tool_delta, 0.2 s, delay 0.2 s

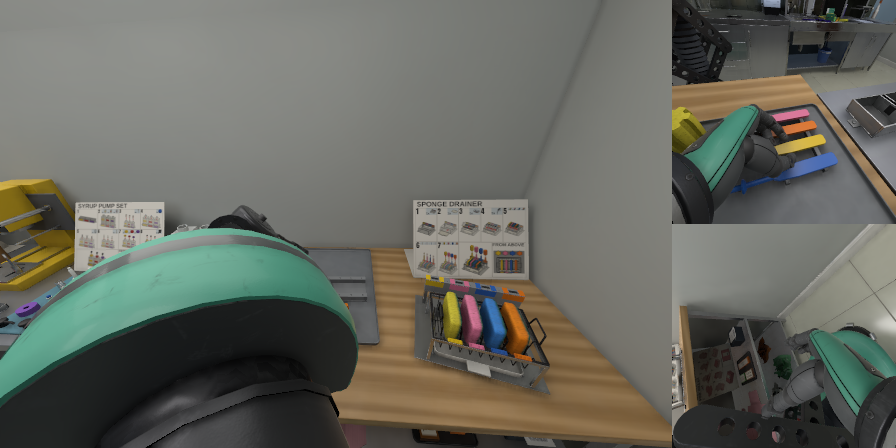R 149 719 -264, 11 9 99, 71 69 -14, 96, tips 15 -12 123, 21 106 124, 4 106 125, -13 107 122, -28 104 102. L -293 588 524, -64 77 4, 6 0 100, 12, tips 15 -28 124, 15 -66 125, 6 -43 75, -10 -40 66, -22 -39 59. Base. Head 63 28. Camera 1420, -2 49 87, 100 4 0

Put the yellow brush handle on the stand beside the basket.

R500500500t500500500i500500500m500500500r500500500l500500500 L493502507500500500501t500501500i500500500m500500500r500500500l501501500 B500500500 E499500
